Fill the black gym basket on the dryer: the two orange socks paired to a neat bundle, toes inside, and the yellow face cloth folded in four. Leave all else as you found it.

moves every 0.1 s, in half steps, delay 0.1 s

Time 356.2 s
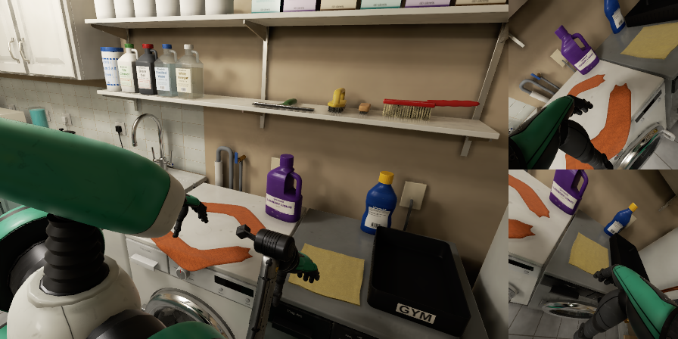C521 R526628387500600500565500576096t515488623i521606624m504606625r487607622l472604602e494648321 L451626445500600499435499424096t515512623i521394624m504394625r488393622l472396602e368626411

hold
B501504502
B504514506
B508528512
B511540518
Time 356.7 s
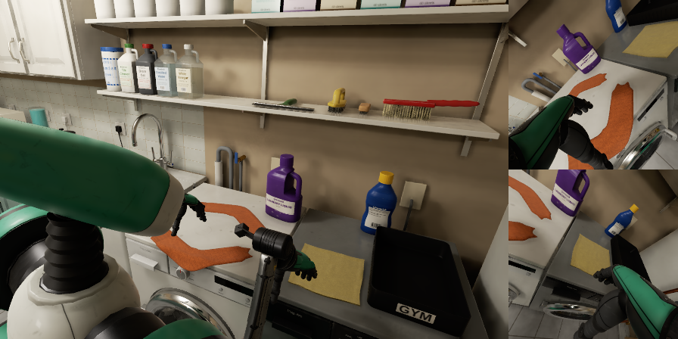C521 R523628390500600501564499577096t515488623i521606624m504606625r487607622l472604602e493648324 L448625447499600500436499423096t515512623i521394624m504394625r488393622l472396602e366626412

B513551523
B515557526
B515560527
B515559527
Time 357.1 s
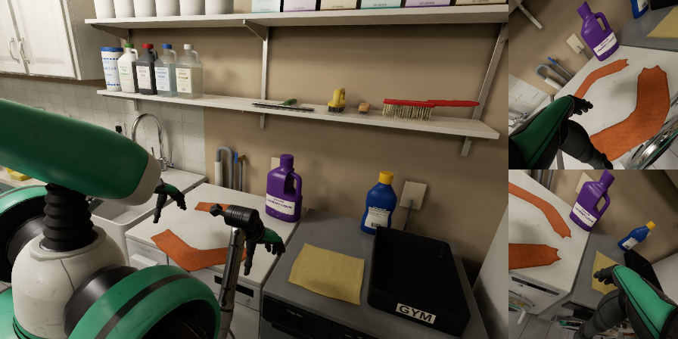C521 R504628416500600500558500581096t515488623i521606624m504606625r487607622l472604602e480648344 L425626467500600499441499419096t515512623i521394624m504394625r488393622l472396602e348626425

B514555524
B512547521
B509536516
B506522510
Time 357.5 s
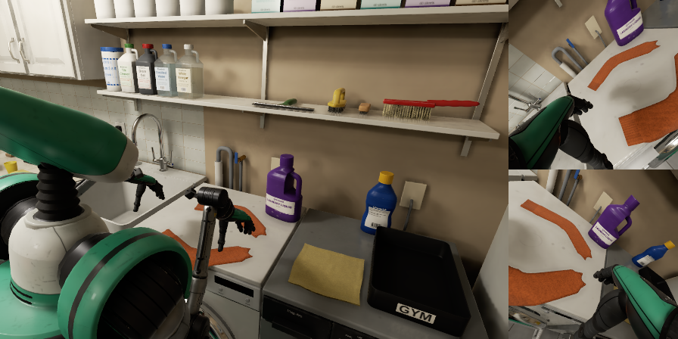C521 R483629439501600500553500585096t515488623i521606624m504606625r487607622l472604602e464648367 L401626485500600499447499415096t515512623i521394624m504394625r488393622l472396602e327626437

hold
hold
hold
hold
